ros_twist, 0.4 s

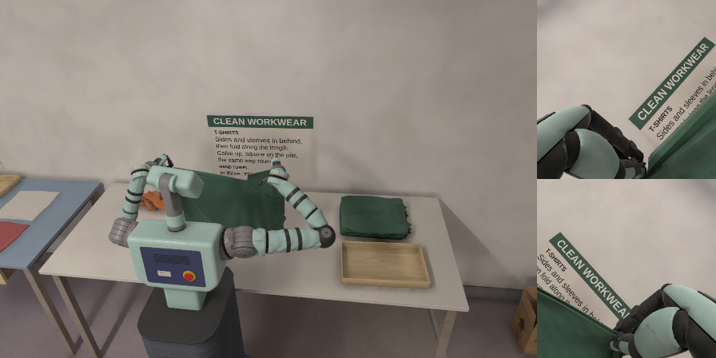R 479 -291 460, 64 11 -76, 75 13 65, 0, tips 14 35 105, 19 41 105, 3 37 105. L 512 220 435, 65 -16 -74, -72 19 -67, 0, tips 13 -29 105, 18 -42 105, 3 -40 106. Base. Camera -1072 -588 1449, 82 17 -55, 17 -98 -6

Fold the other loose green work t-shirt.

right_twist: {linear: {x: -0.038, y: -0.001, z: -0.036}, angular: {x: -0.01, y: 0.08, z: 0.01}}
right_gripper: {position: 0.000}
right_thumb: {thumb_x: 0.000, thumb_y: 0.000, thumb_z: 0.000}
right_index: {index_x: 0.000, index_y: 0.000, index_z: 0.000}
right_middle: {middle_x: 0.000, middle_y: 0.000, middle_z: 0.000}
left_twist: {linear: {x: -0.036, y: -0.001, z: -0.037}, angular: {x: 0.01, y: 0.07, z: -0.01}}
left_gripper: {position: 0.000}
left_thumb: {thumb_x: 0.000, thumb_y: 0.000, thumb_z: 0.000}
left_index: {index_x: 0.000, index_y: 0.000, index_z: 0.000}
left_middle: {middle_x: 0.000, middle_y: 0.000, middle_z: 0.000}
cmd_vel: {linear: {x: 0.000, y: 0.000}, angular: {z: 0.000}}
